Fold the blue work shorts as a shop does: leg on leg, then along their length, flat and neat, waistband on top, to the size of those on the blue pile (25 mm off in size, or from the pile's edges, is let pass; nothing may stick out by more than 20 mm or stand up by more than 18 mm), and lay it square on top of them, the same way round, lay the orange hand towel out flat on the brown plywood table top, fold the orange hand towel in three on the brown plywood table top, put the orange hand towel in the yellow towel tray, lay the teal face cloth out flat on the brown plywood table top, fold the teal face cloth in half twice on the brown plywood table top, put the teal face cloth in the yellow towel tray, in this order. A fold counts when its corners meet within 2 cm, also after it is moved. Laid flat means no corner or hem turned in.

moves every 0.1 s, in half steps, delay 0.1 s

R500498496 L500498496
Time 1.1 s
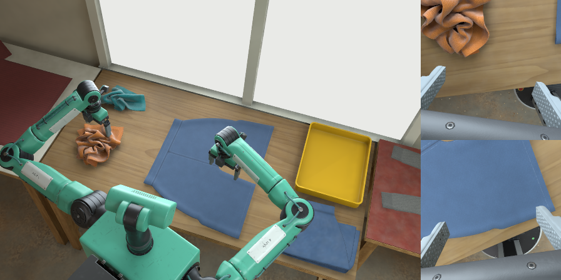C553 R527886500501600500580500441110e585842428 L398874543500600500580500441110e330859493

B500500504
B500500516
R500498498 B500500531
L498498498 B500500546
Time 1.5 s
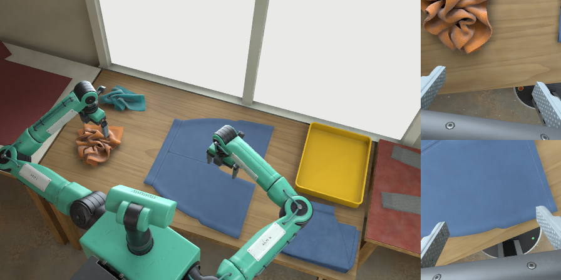C553 R521886504500600500583500444110e583842434 L391874540500600500583500444110e325859487

B500500557
B500500566
B500500571
B500500573
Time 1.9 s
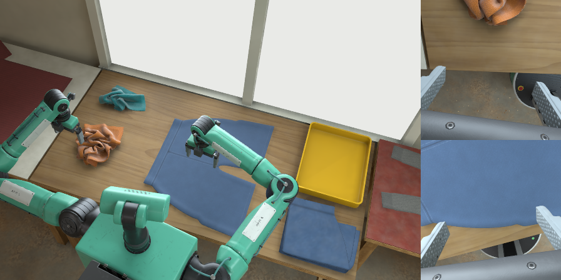C553 R497886515500600500592500461110e571842458 L362874526500600500592500461110e308859462

B500500570
B500500565
B500500556
B500500543
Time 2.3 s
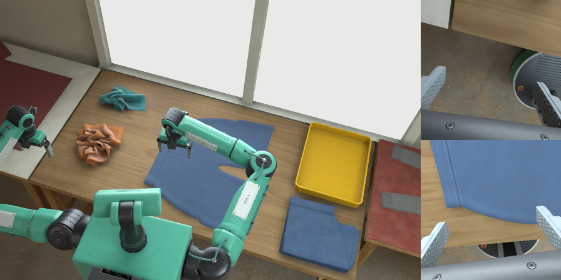C553 R471885521501600501598500479110e555842479 L337874507500600500598500479110e295859433

B500500528
B500500513
hold
hold
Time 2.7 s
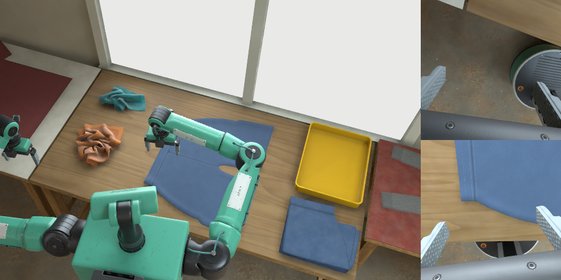C553 R464886522500600501599500484110e550842485 L331874500500600500599500484110e293859425

hold
hold
R506498494500502500500
R512498490500506500497
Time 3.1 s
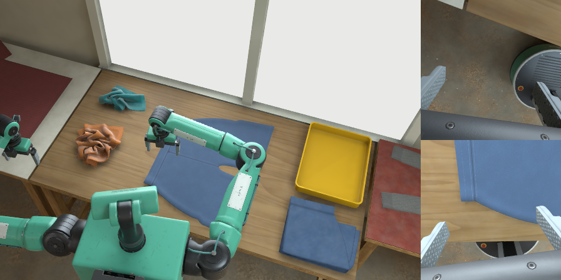C553 R465886522500600501599500484110e550842484 L331874501500600500599500484110e293859425

R522498483500512500500
R531500477500518500496
R543502469500524500500
R551504463500530500496
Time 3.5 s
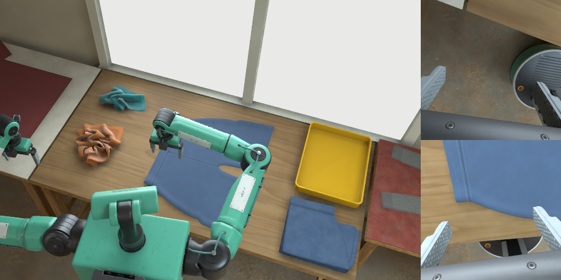C553 R471886518501600501596500471103e557842482 L331874501500600500599500484110e293859425

R553508460500532500500
R553510460500532500496
R553512458500532500500
R551514459500532500495
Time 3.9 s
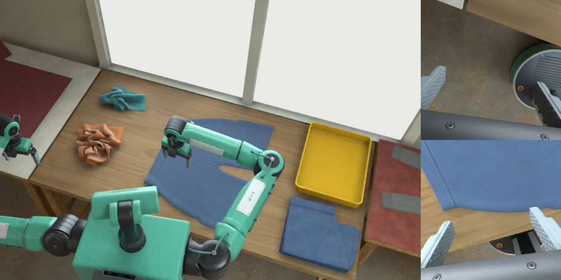C553 R482888510500600501586500449095e569843475 L331874501500600500599500484110e293859425

R551518459498532500500
R551518459498532500496
R551520459500532500500
R551522459500532500496
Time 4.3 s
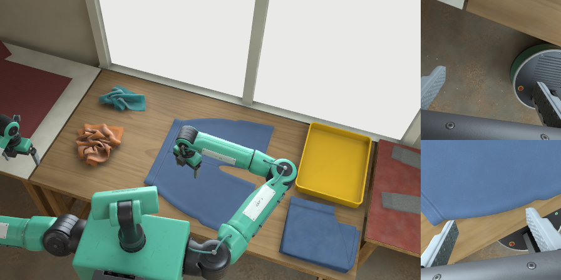C553 R493892502500600501572500430086e580846467 L331874501500600500599500484110e293859425

R551524459500532500500
R549524459498532500496
R549526457498532500500
R549528457500532500496
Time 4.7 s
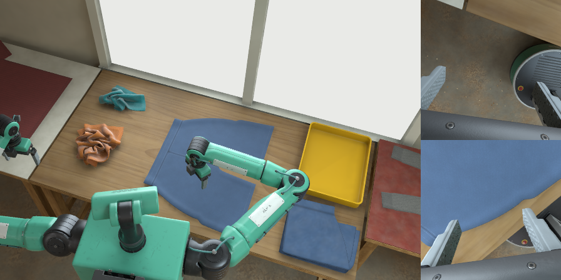C553 R503898493500600500553500415078e590849458 L331874501500600500599500484110e293859425

R549530459500532498500e543506451
R549530459500532498496
R547530459500532500500
R547530457500532500496
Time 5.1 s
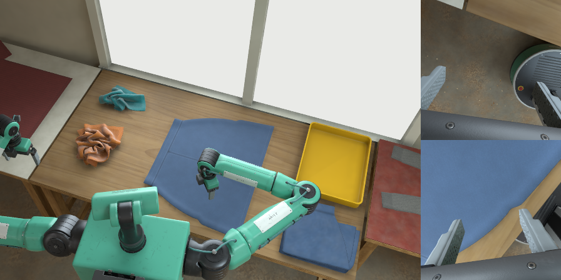C553 R513905485500600500531500405070e598851446 L331874501500600500599500484110e293859425

R547532457500530500500
R547532457500532500496
R547534457500532500500
R547540457500532500496
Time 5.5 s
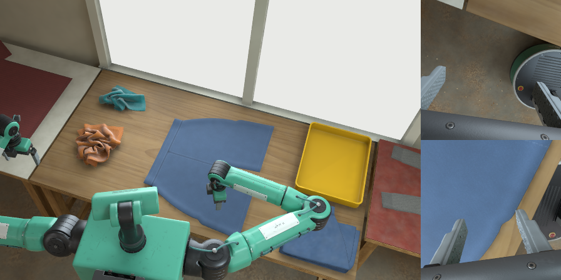C553 R523912476500600500508500400062e606855433 L331874501500600500599500484110e293859425

R545546459500532500500
R545550457498532500495
R543556455500532500500
R543558457500530498500
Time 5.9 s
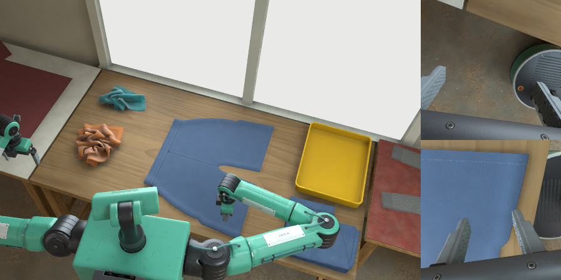C553 R533923468500600500484500401053e611858418 L331874501500600500599500484110e293859425

R537552463500526498500
R527540471500520500497
R519528479500514500500
R512516488500508500500
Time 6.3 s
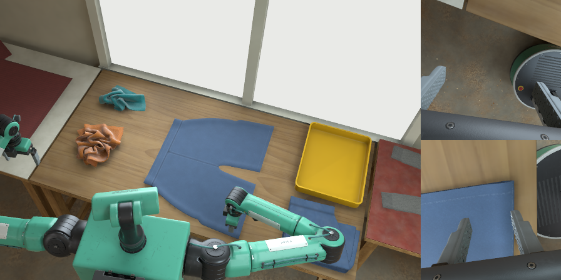C553 R539932462500600500469500405050e613860408 L331873501500600500599500484110e293859425

R506506494500504500500
hold
hold
R500500498
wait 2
L500500498
L500506498500500498500
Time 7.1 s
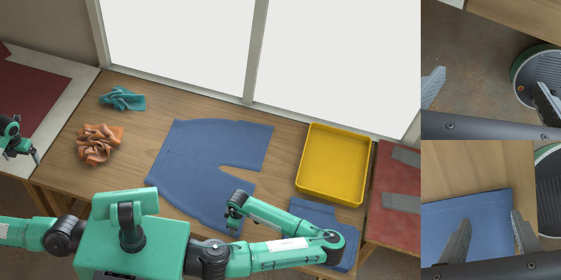C553 R540933461500600500467500405050e613860407 L331874501500600500599500484110e293859425

L500512498500502496500
L500518498500502496500
L500524500498502496500e502518498
L502530502498504494500e504526502
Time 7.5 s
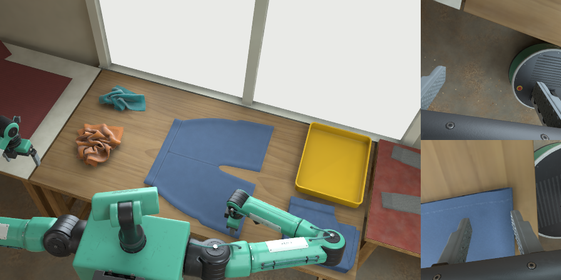C553 R540933461500600500467500405050e613860407 L331877501502600500599498483110e293862424

L506536502498506492500e504530500
L508544502498506490500e506536500
L512546506498508488500e508538504
L518552507500510488500e510540506
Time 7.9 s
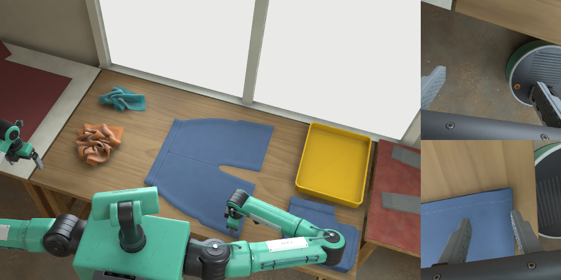C553 R540933461500600500467500405050e613860407 L332886502509600498597491479110e295869424

L526556509500510488500e512544508
L536560513498512486500e514550514
L544562517500516484500e519550521
L555564518500520484500e523554525
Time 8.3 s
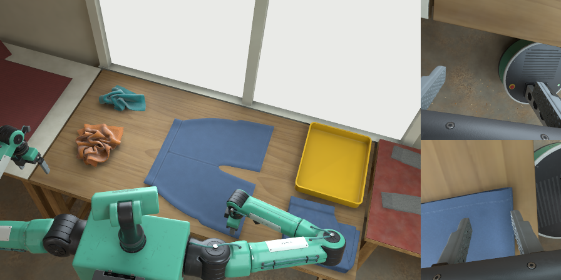C553 R540933461500600500467500405050e613860407 L338898505518598495594481471110e298880427

L567562520502522484500e527554531
L579562524502524484500e531556539
L589560525502526486500e535554547
L599554527504530486500e540550555
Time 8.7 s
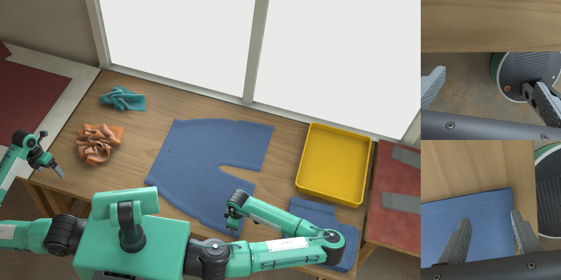C553 R540933461500600500467500405050e613860407 L353912510528596491585471456110e304891435

L609546527506532486500e544544561
L615540525506534488500e548538565
L623534525508538488500e552532571
L627528520510540490500e554524574
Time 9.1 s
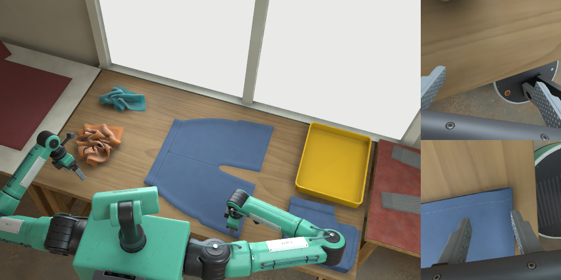C553 R540933461500600500467500405050e613859407 L376922516534593486568465436110e314899449

L629522516510540494500e556516578
L624516512510540496500e558506580
L622512511512542496500e560498580
L616508505514542498500e558490576
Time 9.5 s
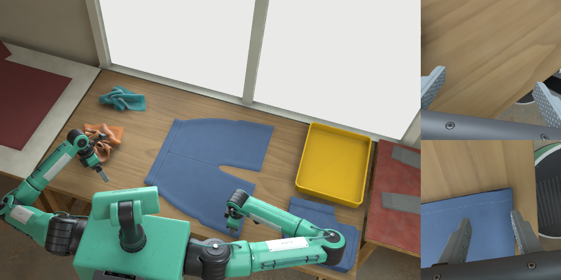C553 R540933461500600500467500405050e613860407 L403927520533593482544468416110e326901466

L610504501514540502500e558482576
L600502497514540504500e558474572
L590502495516540506500e558468568
L580500496516538508500e556466562
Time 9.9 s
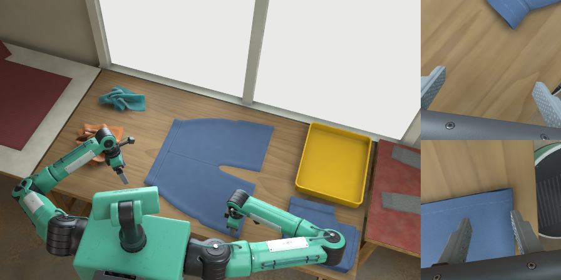C553 R540933461500600500467500405050e613860407 L426929521525595482517478404110e338896482

L570500496516534508500e552460559
L560500496514532508500e548456553
L548502497514530510500e543458545
L540502497514528510500e543458541
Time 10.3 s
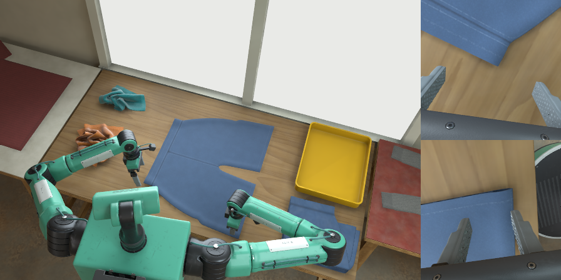C553 R540933461500600500467500405050e613860407 L440929521515598488493489401110e348887493

L532502497512524512500e539460535
L526500499510522510500e535464529
L520500501510520508500e531464525
L512500502508516508500e525470519
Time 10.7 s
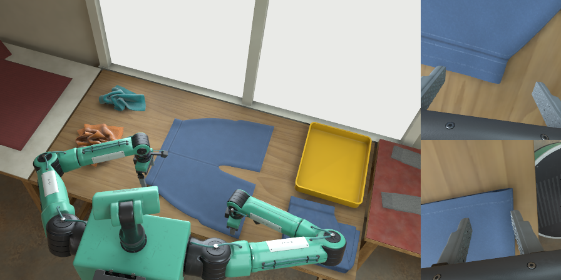C553 R540933461500600500467500405050e613860407 L447930521505600495476496403110e355879500

L508500502508512508500e520476515
L506500500506508506500e516482512
L502498500504506502500
L500498500
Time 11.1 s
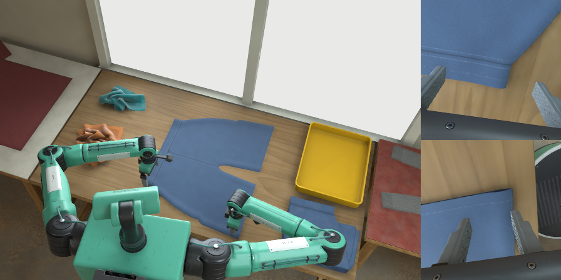C553 R540934461500600500467500405050e613860407 L449930522500600500468500405110e358875502

hold
L498498498500500500500
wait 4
L498498498
L496498498
hold
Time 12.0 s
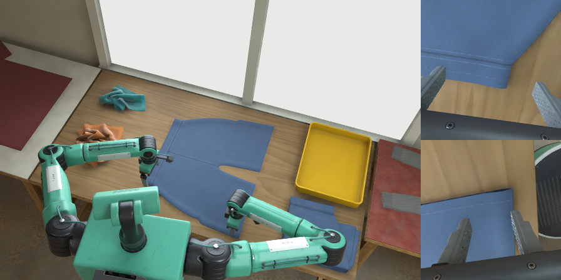C553 R540933461500600500467500405050e613860407 L449930522500600500467500406110e358875502

L498498498
hold
L498498498500500500496
hold
L498500498500500500487
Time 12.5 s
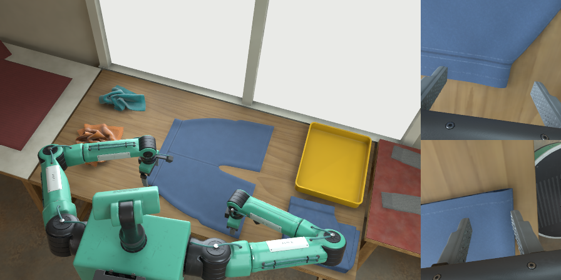C553 R540933461500600500467500405050e613860407 L449930521500600500467500406106e358875502

R498500500 L498502500
R498502502 L498506502500500500479
R498504502 L496510502
R500508500 L496514500500500500484
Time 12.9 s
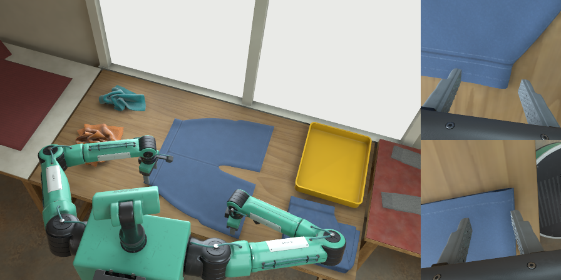C553 R540934462500600500467500405050e613860408 L449932522500600500467500406072e358875502

R500510500 L496518500
R498512498 L498520500500500500495
R498512498 L498520498
R498510498 L498518498
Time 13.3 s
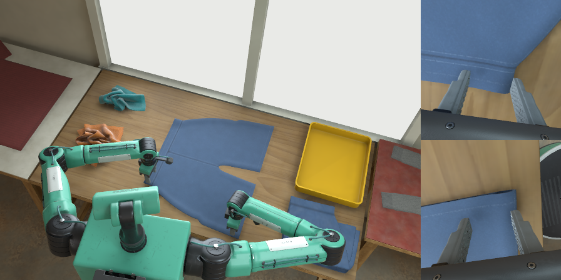C553 R540937462500600500467500405050e613861408 L449936522500600500467500406051e358877501

R498506500 L498514498
R498504500 L500508498
hold
L498500500
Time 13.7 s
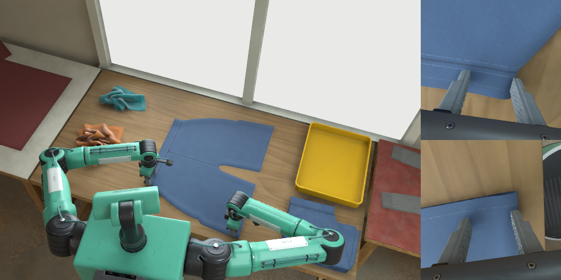C553 R540938462500600500467500405050e613861408 L449938522500600500467500406051e359878501

hold
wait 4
R498496496
hold
hold
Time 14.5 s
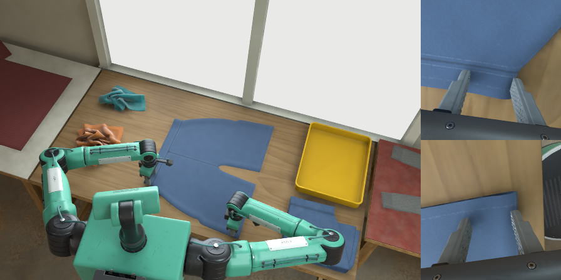C553 R540938462500600500467500405050e613861408 L449938522500600500467500406051e359878501

hold
R498500500 L500500498
R498502500 L500502498
R498502498 L498504498
R498502498 L498504498
R498504498 L498504498
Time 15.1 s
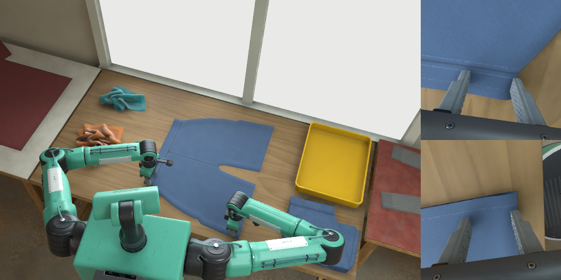C553 R540939462500600500467500405050e613862408 L449939522500600500467500406051e359879501

R498504498 L498506498500500500497
R498504498 L498506498
R498504498 L498504498
L498504498
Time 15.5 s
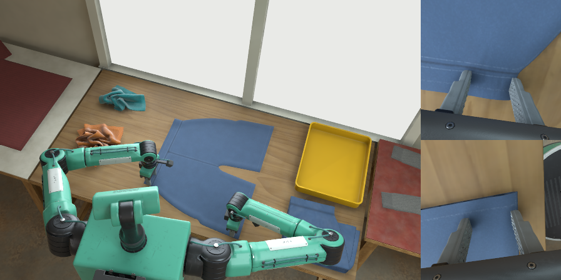C553 R540940462500600500467500405050e613862409 L449940522500600500467500406049e359879501

R498502498
R498504498 L498504498500500500500
hold
hold
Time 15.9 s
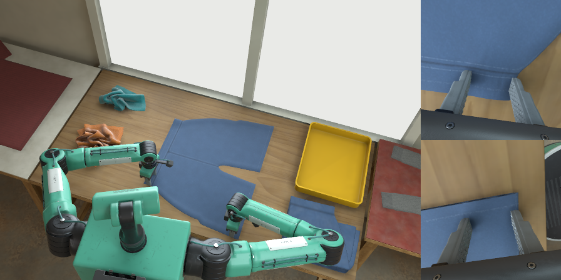C553 R540940462500600500467500405050e613862409 L449940522500600500467500406049e359879501

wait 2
R500502500500500500494 L498504498500500500495
R500502502 L500504500
R500502504498500500490 L500504504498500500490
R500504504 L500504504
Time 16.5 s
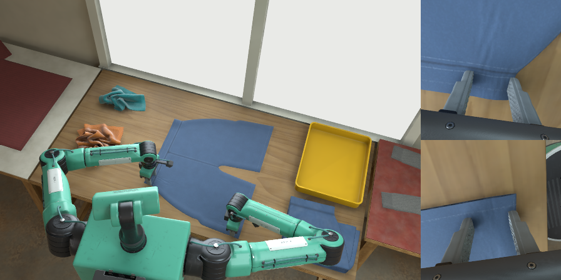C553 R540940462500600501467501405039e613862409 L449940523500600501467501406039e359879501

R502504504500500500493 L500504504500500502493
R502502506 L500504506
R502502504500500500494 L500504506500500500494
R502504506 L500504506
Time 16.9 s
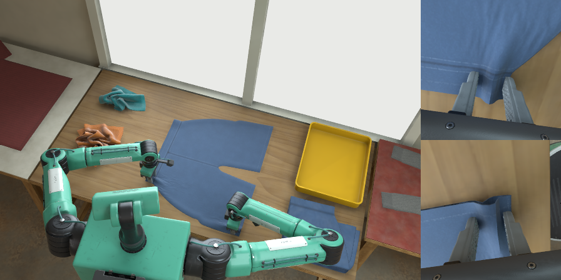C553 R540940463500600501467501405026e613862409 L450940524500600501467501406026e360879501

R502504506498502500494 L498504506498500500494
R502502506 L500504506
R502502506500500500494 L500504506500500502494
R502504506 L500504506
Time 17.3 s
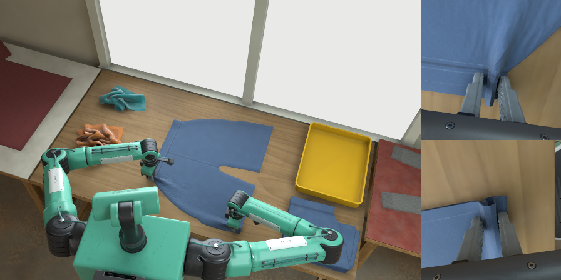C553 R541940465500600500467500406014e613862410 L450940525500600500467500406014e361879502

R502504504500500500493 L498504506500500500493
R504504506500500500493 L498504508500500500493
R504502506500500500495 L498504506
R502504504500500498495 L498504504
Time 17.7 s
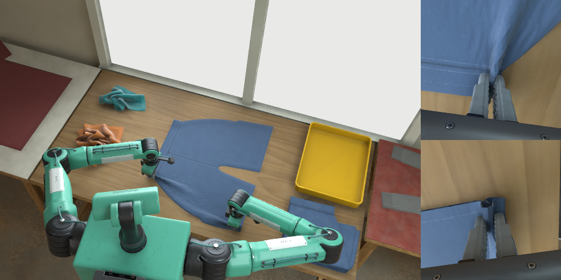C553 R541940466500600501467500406010e613862410 L450940526500600500467500406007e361879502

R500504500498500498495 L498504502
hold
hold
hold
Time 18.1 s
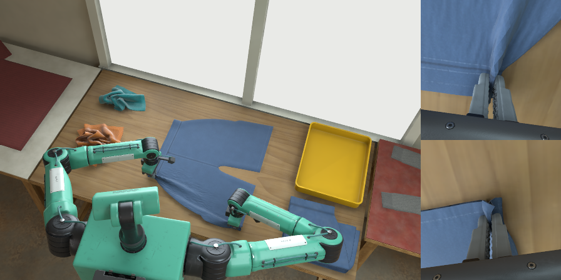C553 R541940467500600500467500406004e612863411 L451940527500600500467500406007e362879502

hold
R500504498500500500490
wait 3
R500498498 L498502500
R500492498 L498498500
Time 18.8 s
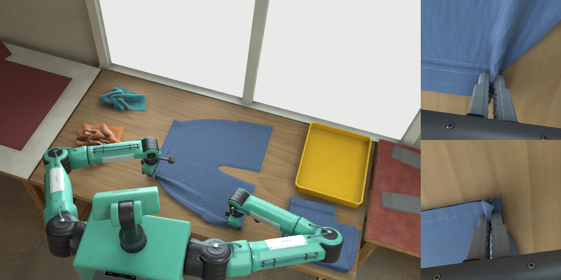C553 R541940467500600500467500406004e612863411 L451940527500600500467500406007e362879502

R502480500 L498490500
R502464502 L498480502
R500450504 L498472502
R500442508 L498468504
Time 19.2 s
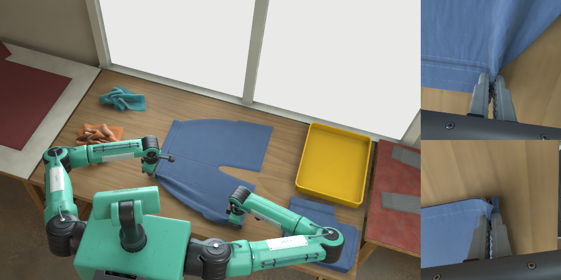C553 R542934467500600500467500406004e613860410 L451937527500600500467500406006e362878502

R502440512500500500500 L498468504
R504440514 L500470504
R507440518 L500472506
R507440522 L500474508
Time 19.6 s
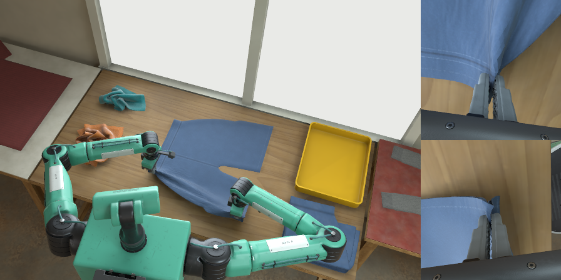C553 R543921471500600500467500406004e613857410 L451931529500600500467500406006e362875503

R507442526500500500500 L500474510
R509442528 L502476510
R511446530e497478520 L502478510
R511448532e499480518 L502478510
